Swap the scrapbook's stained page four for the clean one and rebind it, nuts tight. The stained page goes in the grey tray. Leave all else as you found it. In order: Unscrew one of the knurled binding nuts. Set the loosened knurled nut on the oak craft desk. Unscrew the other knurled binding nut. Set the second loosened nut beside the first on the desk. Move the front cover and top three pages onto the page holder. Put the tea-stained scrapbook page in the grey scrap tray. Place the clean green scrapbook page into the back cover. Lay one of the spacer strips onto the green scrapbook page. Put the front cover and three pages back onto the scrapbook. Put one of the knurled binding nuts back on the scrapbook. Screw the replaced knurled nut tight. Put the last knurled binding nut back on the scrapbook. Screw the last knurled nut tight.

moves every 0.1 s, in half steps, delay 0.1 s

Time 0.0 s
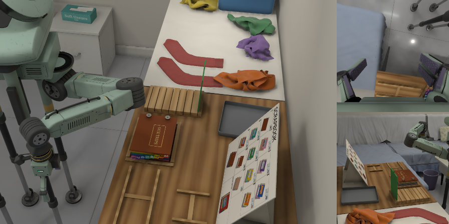C543 R407766449500600500497500600120e472718510

hold
R500494500
R500480500e500482500
R500462500e500464500
R500452500e500454500
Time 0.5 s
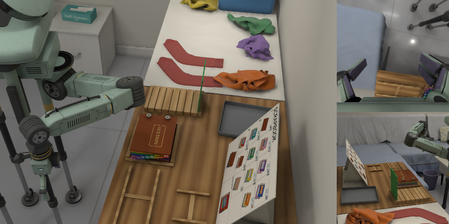C543 R407761449500600500497500600120e472714510

R500454500e500454500
R500464500e500458500
R500478500e500472500
hold
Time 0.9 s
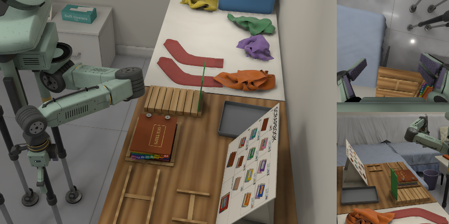C543 R407754449500600500497500600120e472706510

R500500500
hold
hold
R499498498498500501500
R490494485496500509500
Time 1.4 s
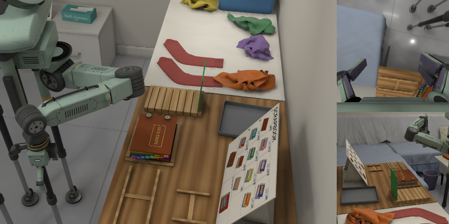C543 R407754449500600500497500600120e472706510

R478486471490500519500
R467472452481500533500
R461458435473500542500
R462438421467498549500
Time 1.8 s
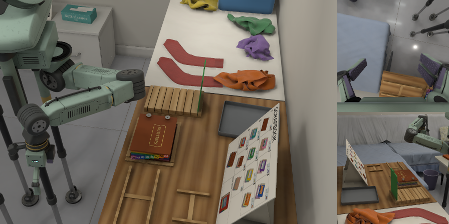C543 R402749441483598490496509600120e474713510

R465422414462496557500
R479406414459494558500e516564509
R496394416457492555500e511558508
R516386423456490553500e512560509
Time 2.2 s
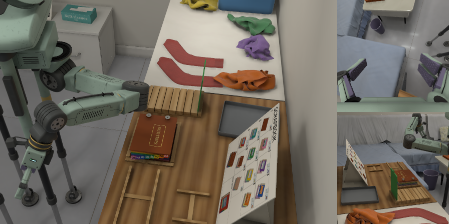C543 R396732424449579465485532594120e476725510

R530380429453488552500e510562510
R551376439454484550500
R566378449455484547500
R582372458454482545500
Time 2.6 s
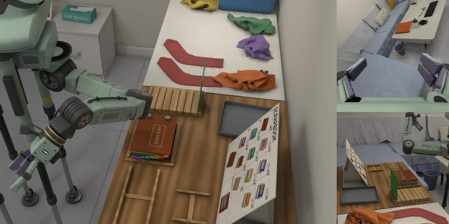C543 R403707410431541440462550578120e477737512

R594374468453478543500
R610374482453476539500e502546517
R624376495453474539500e501540515
R636380509454472536500e500538513
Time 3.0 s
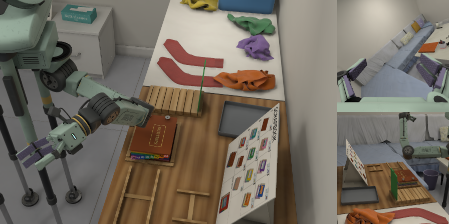C543 R424681404436499424437557553120e477746514

R643390521454470534500e498542513
R649394536454470534500e498538513
R654398551454468532500
R659404569453466530500
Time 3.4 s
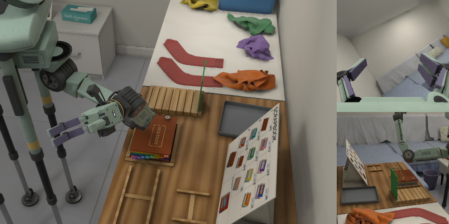C543 R454658409457460419416550520120e477753516

R655412582454464529500
R654420597456464528500
R653426611455462526500e499518512
R646436624456462524500e499516512
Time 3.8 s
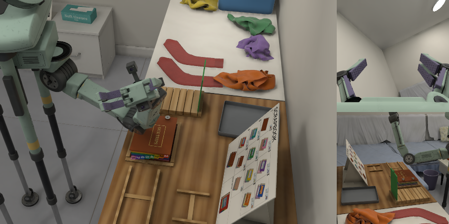C543 R487640427488430430407533484120e476758518

R640442638456462524500e499514507
R628450649456462524500e498512505
R620456660455462522500e498508501
R609464673455462522500e498506501
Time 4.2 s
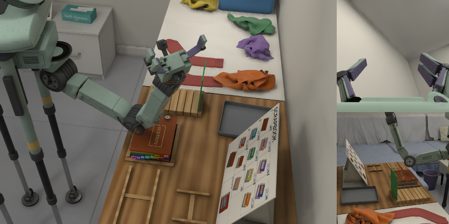C543 R515628456517412455412507452120e476760520

R602472681455462522500e502500504
R588478693454460520500e505496509
R568486695456462519500e506492508
R555496700454462520500e506492508
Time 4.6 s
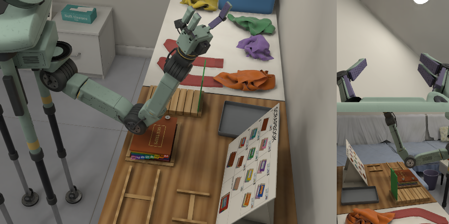C543 R536623495538408492430477433120e478760522

R543504702453464518500e507486505
R528512708451464519500e507484505
R512520705450466518500e507482505
R497530701450466518500e507482505
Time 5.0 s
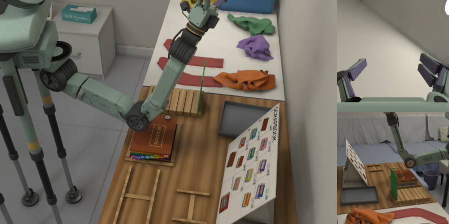C543 R544625537547418532453446430120e479757524

R486540703449468516500e509476504
R474550693449470516500e509474504
R463558688447472515500e510468506
R450568677444474514500e509466504
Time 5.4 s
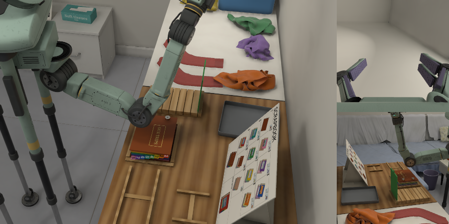C543 R541634578544442568476419446120e481752525

R441578670443474512500
R434588656443476512500
R428594641440480512500
R420604627439482510500
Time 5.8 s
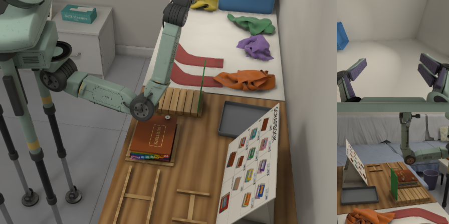C543 R530651613535477591491403479120e483745526

R420612613437484509500e508448507
R419618594436488507500e507448510
R420618575437490505500e507444512
R422622553435494501500e503442505
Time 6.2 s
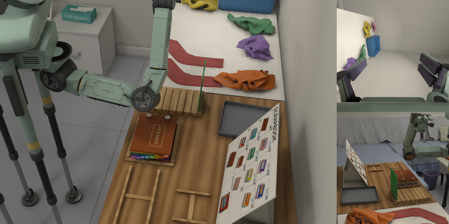C543 R513675635526521594497403523120e484735528

R429626536434496499500e501438506
R435622514434500499500e499438507
R436620498432502496500
R445612477433504493500
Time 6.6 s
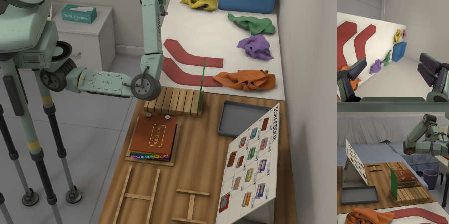C543 R498701641525562574496424565120e484722529

R451608460431506489500
R459596445432508487500
R465582435435512485500e480416509
R474564430439512483500e470404503
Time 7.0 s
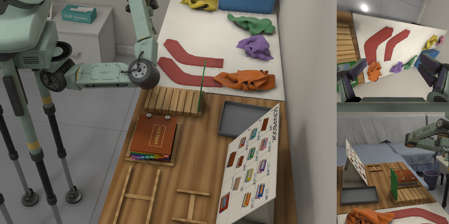C543 R489723632535587535496464593120e481706530

R482546433449512484500e472418506
R489528445462510489500
R494516463475506491500
R499506480486502496500
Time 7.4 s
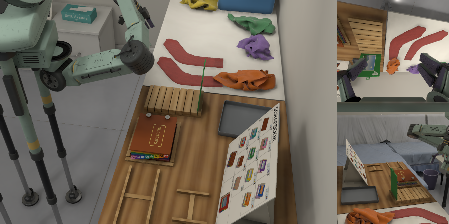C543 R485732619546589503501496600120e476694531

R499502494
hold
hold
hold
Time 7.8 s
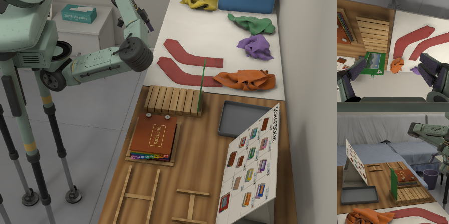C543 R485732618547589499502500600120e476693532

B498498496
B493493485
B485485470
B477477455
B470472443
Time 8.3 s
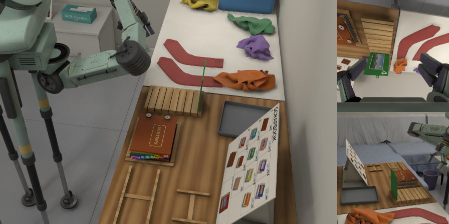C543 R484733605546589496508501600120e469693515

B466468435
B465467432
B466468433
B469471439
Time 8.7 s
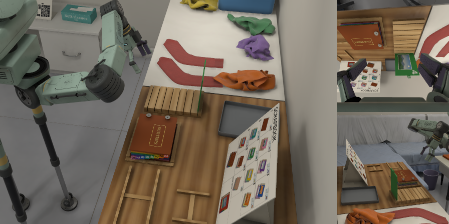C543 R477732563545589488527500596120e444693478

B473475447
B480481460
B487488474
hold
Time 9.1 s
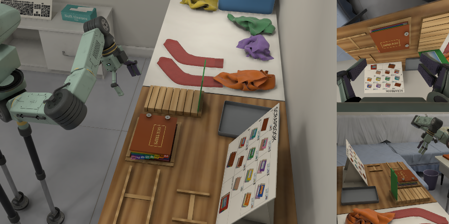C543 R466732534543589482540500592120e424693457

hold
hold
hold
hold
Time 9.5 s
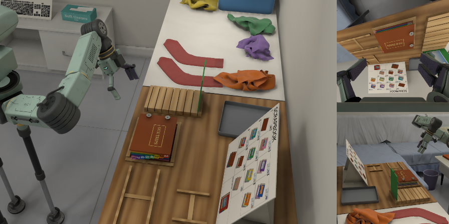C543 R466732533542589481541500591120e425693457

hold
R509510504512524498460
R517518507525548496460
R522522507535570493460
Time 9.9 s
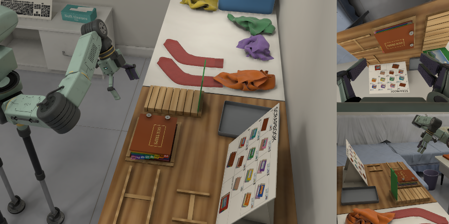C543 R467734534541589481551494586119e425694458

R523524508541586492460
R525528509543594491460
R532534513544598492460e517516511
R534536513543598495460e520522512
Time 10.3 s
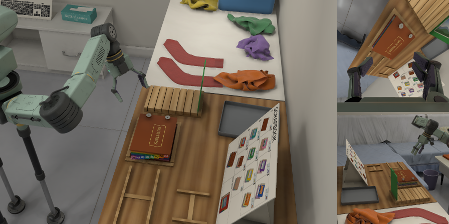C543 R472739535536592483589472535088e427695459

R537538514541600496460e520520512
R536538512537600496460e519516515
R536538512535602497468e519518515
R534538513533600498500
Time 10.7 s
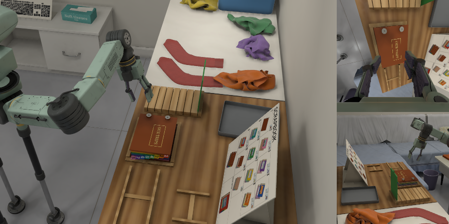C543 R480747538527595487586470458051e432699463

R536538512531602499500
R537538514530604500500
R537538514528606501500
R534536513524604503500
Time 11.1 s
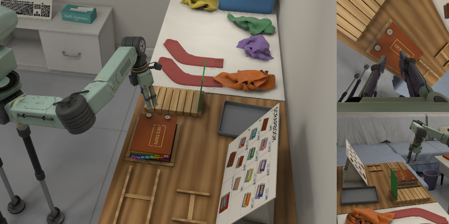C543 R488755541519598491532486406033e436703467

R534536513521604505500
R534536513518604504500
R534536513515604503500e519524524
R536536512514606506500
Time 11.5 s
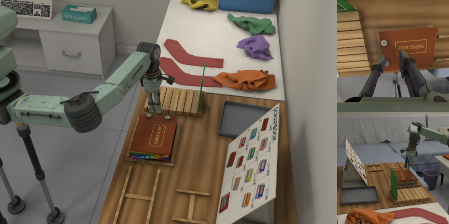C543 R495763544510599495458499409033e440707472

R534536513513606507500
R528528510509606504500
R520522507506604503500
R517518507506590503500
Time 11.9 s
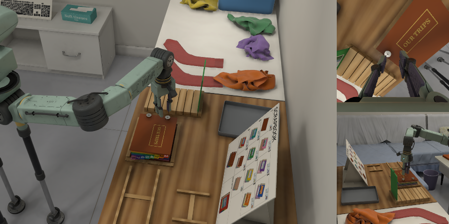C543 R502770546503600498406502465033e443710477

R516518505505570504500
R511510503501540502500
R503504501500514500500
hold
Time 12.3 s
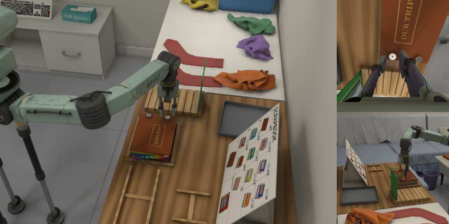C543 R504773547500600500400500507033e444711479

R500500500
hold
hold
hold
R501516502500518500500
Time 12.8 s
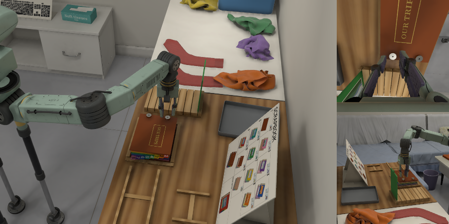C543 R504773547500600500400500507033e444711479

R502532504500538500500
R500538504500546500500
R499532503500544500477
R501518502500526500500
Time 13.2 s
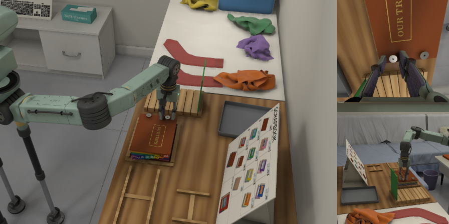C543 R505780548500600500407500535033e445713480

hold
R500500500
hold
hold
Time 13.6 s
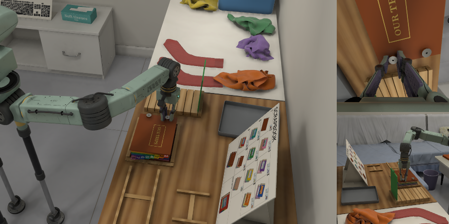C543 R505780548500600500408500539020e445713480

hold
hold
R500498500500454500500
R500498500500408500500
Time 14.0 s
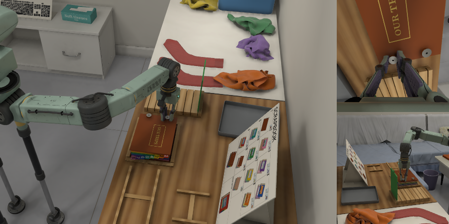C543 R505780548500600500404500528019e445713480

R500498500500386500500
R500498500500384500500
R500498500500388500500
R499498498500388500500
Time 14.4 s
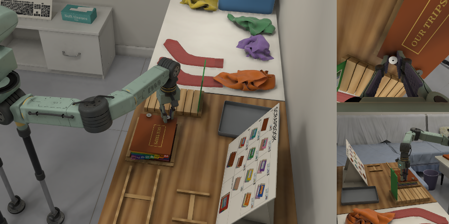C543 R505780548500600500414500449019e446716479

R499498498500384500500
R500498500500386500500
R500498500500386500500
R500500500500386500500
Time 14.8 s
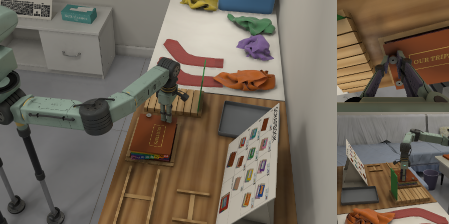C543 R505780548500600500481500402019e446718479

R500500500500384500500
R500500500500386500500
R500500500500384500500
R502500499500384500500e502516499
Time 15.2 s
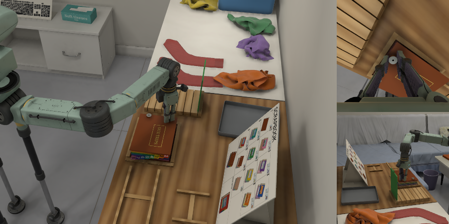C543 R505780548500600500560500420019e446720479

R502500499500386500500
R500500500500388500500
R500500500500388500500
R500500500500384500500
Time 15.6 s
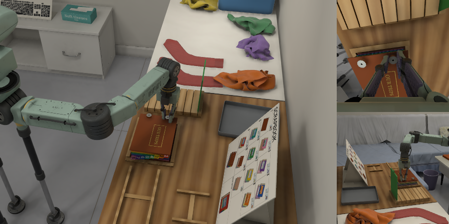C543 R505780548500600500600500491019e446722479

R500500500500386500500
R500500500500384500500
R500500500500386500500
R500500500500384500500
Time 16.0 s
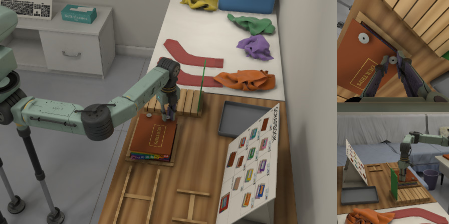C543 R505780548500600500574500568019e446723479

R500500500500386500500
R500500500500384500500
R500500500500388500500
R498500501500386500500
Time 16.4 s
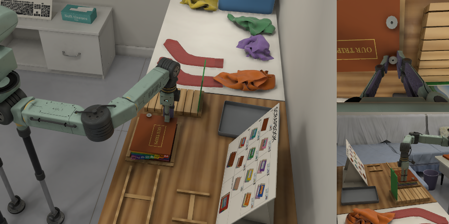C543 R505780548500600500499500600019e447724479

R498500501500386500500
R498500501500394500500
R498500501500434500500
R498500501500472500500
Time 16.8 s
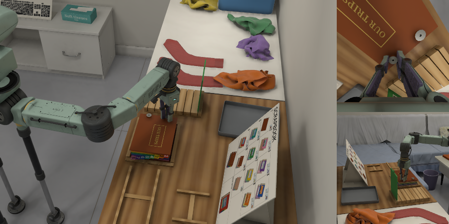C543 R505780548500600500435500576019e447725479

hold
hold
R498500501500502500510
R498498501500512500500
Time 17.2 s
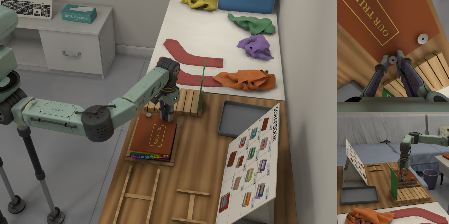C543 R505780548500600500433500574021e447725479

R500498500500550500500
R502500499500590500500e500502500
R502500499500612500500
R500500500501614502500
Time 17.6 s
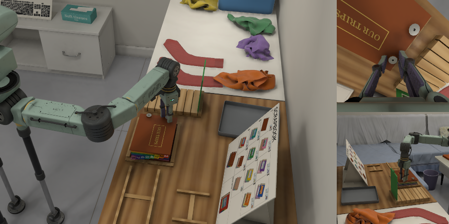C543 R505780548500600500481500598029e447725479

R500500500500614500500
R500500500500616500500
R500500500500614500500
R500500500500612500500
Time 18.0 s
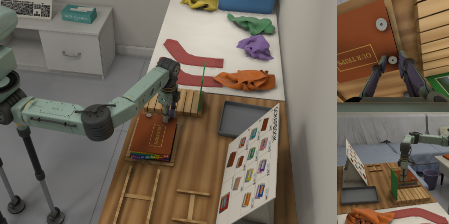C543 R505780548500600500560500580029e447724479

R500500500500616500500
R500500500500614500500
R500500500500614500500
R500500500500616500500e500500500
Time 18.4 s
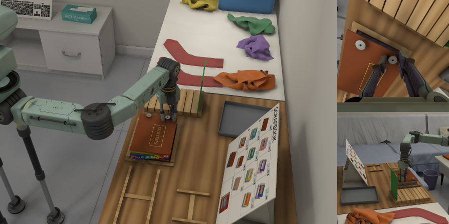C543 R505780548500600500600500510029e446722479

R500500500500616500500
R500500500500614500500
R500498500500614500500
R500500500500614500500
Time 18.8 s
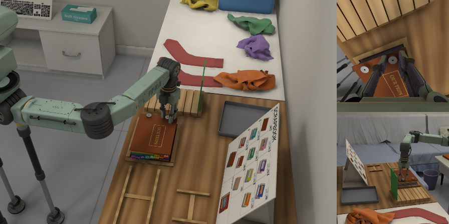C543 R505780548500600500574500433029e446721479

R500500500500616500500
R500500500500612500500
R500500500500614500500
R500500500500612500500
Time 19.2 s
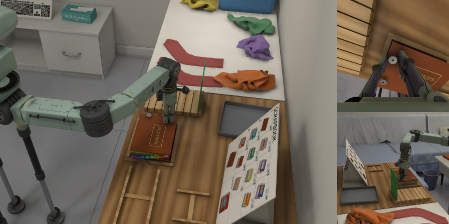C543 R505780548500600500499500400029e446719479

R500500500500614500500
R500500500500616500500e501496502
R500500500500616500500
R500500500500614500500
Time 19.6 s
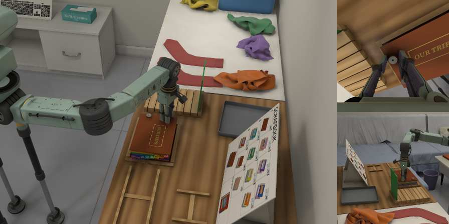C543 R505780548500600500425500433029e446717479

R500500500500612500500
R500500500500612500500
R500500500500614500500
R500500500498606501485
